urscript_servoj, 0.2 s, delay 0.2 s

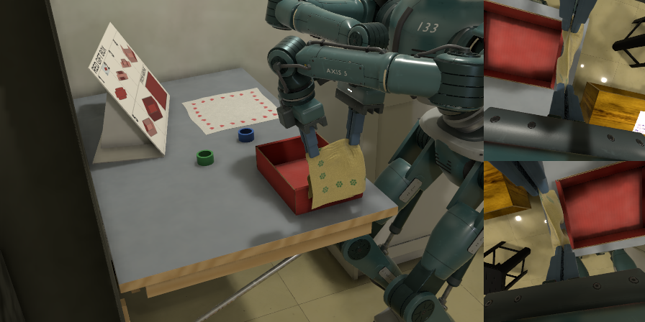R joints 104 -6 -89 93 -85 89 -78, 344 129 941, 15 2 -99, -3 -100 -3, 2. L joints 105 32 -98 91 113 -97 -123, 446 139 945, -21 2 -98, 3 100 1, 3. Torso joints 299. Base. Camera 919 1026 1488, -30 -82 -49, -92 37 -7
servoj([1.8111, -0.1133, -1.5478, 1.6317, -1.4806, 1.5561, -1.3632]) # right
rq_move(251) # right
servoj([1.8405, 0.5640, -1.7164, 1.5878, 1.9713, -1.6982, -2.1522]) # left
rq_move(248) # left
set_torso([0.299])
set_base([0.000, 0.000, 0.0000])

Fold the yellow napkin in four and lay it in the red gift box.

servoj([1.7925, -0.0245, -1.5582, 1.7402, -1.5023, 1.5280, -1.3415]) # right
rq_move(246) # right
servoj([1.8170, 0.4773, -1.7136, 1.5603, 1.9583, -1.6833, -2.0949]) # left
rq_move(245) # left
